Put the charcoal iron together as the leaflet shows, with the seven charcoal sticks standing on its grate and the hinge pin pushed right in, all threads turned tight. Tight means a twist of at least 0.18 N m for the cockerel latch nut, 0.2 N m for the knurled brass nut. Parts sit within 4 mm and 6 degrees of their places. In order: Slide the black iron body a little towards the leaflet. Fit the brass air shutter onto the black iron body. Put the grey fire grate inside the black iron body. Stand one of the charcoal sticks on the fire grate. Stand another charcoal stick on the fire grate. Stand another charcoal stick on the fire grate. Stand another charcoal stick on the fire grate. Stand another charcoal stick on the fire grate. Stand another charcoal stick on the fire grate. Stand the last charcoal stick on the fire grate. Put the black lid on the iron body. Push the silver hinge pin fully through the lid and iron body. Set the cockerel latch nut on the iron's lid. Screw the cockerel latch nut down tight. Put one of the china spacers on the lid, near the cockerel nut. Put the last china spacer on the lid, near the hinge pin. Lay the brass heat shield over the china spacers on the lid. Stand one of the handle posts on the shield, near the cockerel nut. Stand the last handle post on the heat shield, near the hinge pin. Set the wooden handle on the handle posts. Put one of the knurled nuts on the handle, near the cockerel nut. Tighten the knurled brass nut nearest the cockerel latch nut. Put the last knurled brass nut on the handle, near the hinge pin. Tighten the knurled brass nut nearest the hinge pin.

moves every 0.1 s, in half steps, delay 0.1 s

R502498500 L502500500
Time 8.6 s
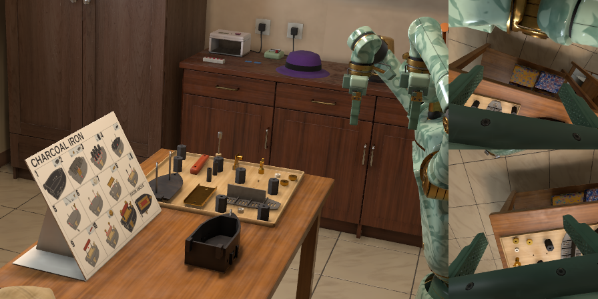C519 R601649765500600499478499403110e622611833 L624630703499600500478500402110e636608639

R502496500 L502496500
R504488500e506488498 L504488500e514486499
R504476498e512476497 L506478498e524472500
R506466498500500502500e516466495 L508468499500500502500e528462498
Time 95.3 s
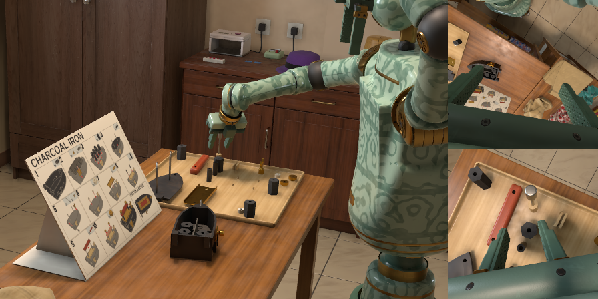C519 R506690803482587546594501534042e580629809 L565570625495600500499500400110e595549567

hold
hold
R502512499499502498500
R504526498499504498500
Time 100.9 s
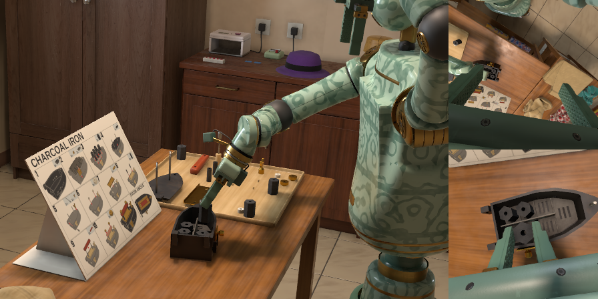C519 R498683671451587492510515598026e543644745 L565570625495600500499500400110e595549567

R502546499
R502542499
R500536500
R501526502
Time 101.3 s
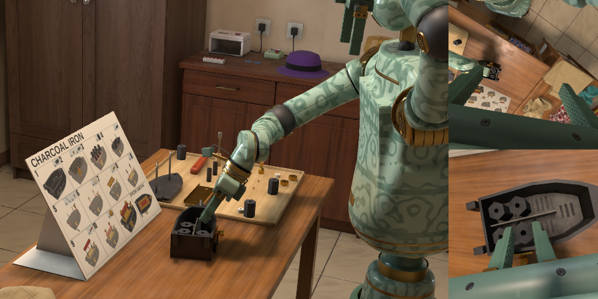C519 R498692671451587492509515599026e546648746 L565570625495600500499500400110e595549567

R501518502
hold
R502502499
hold
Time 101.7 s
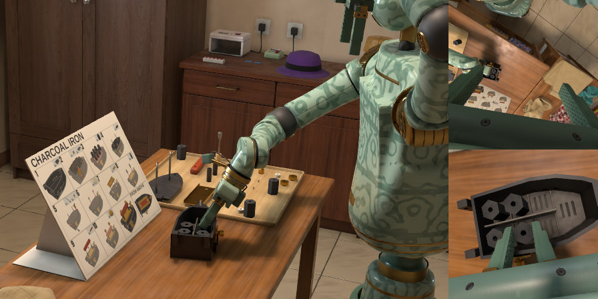C519 R498695671451587492509515599026e547649746 L565570625495600500499500400110e595549567

hold
R500500500500500500513
hold
hold
hold
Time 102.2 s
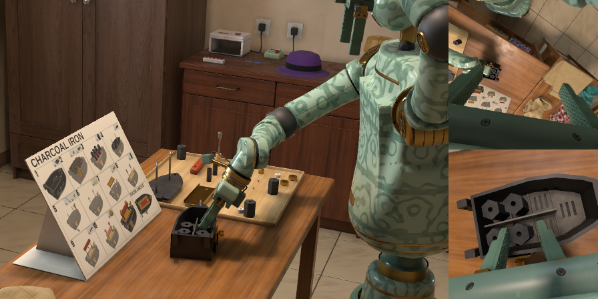C519 R498696671451587492509514599039e547649745 L565570625495600500499500400110e595549567

R503486501
R501464502
R497444521500502500500
R491434555502508499500
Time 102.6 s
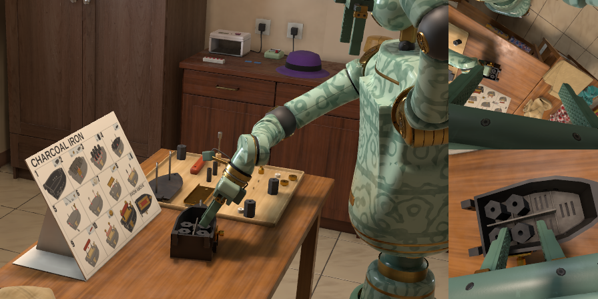C519 R498692671451587491509515599039e546648746 L565570625495600500499500400110e595549567

R486448591504512498503
R483476617504514498500
R481498631504514500500
R482506633504516500500
